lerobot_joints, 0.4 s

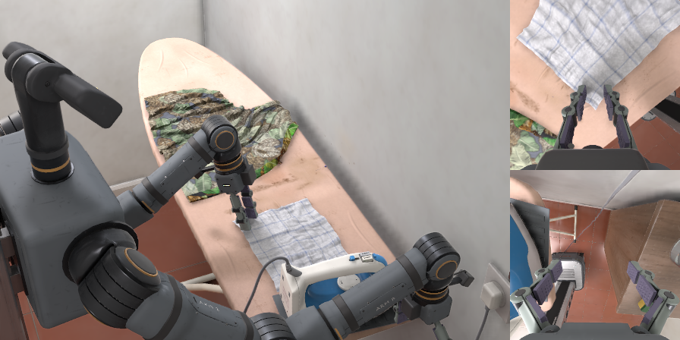R joints 43 14 69 11 -112 -6, 599 -328 67, 0 0 -100, 0 -100 0, 106. L joints 13 0 109 13 -110 -43, 500 167 34, 18 -21 -96, -76 -65 0, 31. Torso joints 722. Camera -171 -1077 1342, 37 67 -64, 87 -49 0
{"right_j1.pos": 42.9, "right_j2.pos": 14.4, "right_j3.pos": 68.8, "right_j4.pos": 11.3, "right_j5.pos": -112.1, "right_j6.pos": -5.6, "right_grip.pos": 100, "left_j1.pos": 13.0, "left_j2.pos": -0.3, "left_j3.pos": 108.6, "left_j4.pos": 12.8, "left_j5.pos": -110.4, "left_j6.pos": -43.5, "left_grip.pos": 29, "t1.pos": 721.8}

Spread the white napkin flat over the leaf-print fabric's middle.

{"right_j1.pos": 42.9, "right_j2.pos": 14.5, "right_j3.pos": 68.7, "right_j4.pos": 11.3, "right_j5.pos": -112.1, "right_j6.pos": -5.6, "right_grip.pos": 100, "left_j1.pos": 12.7, "left_j2.pos": -1.6, "left_j3.pos": 107.1, "left_j4.pos": 10.1, "left_j5.pos": -109.5, "left_j6.pos": -45.0, "left_grip.pos": 29, "t1.pos": 721.8}
